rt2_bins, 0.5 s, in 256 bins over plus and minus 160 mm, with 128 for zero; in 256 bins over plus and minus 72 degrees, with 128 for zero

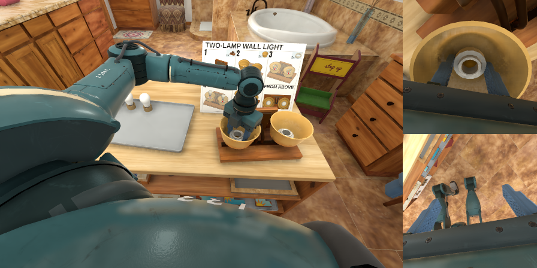R 340 -180 284, 0 0 -100, 0 -100 0, 110. L 463 174 83, 1 -1 -100, -13 -99 1, 53. Base. Head 38 49. Camera 91 48 514, 52 40 -75, 61 -79 0

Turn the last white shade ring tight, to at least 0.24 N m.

0 128 128 128 128 128 128 0 129 128 128 129 129 24 142 128 128 128 128 128
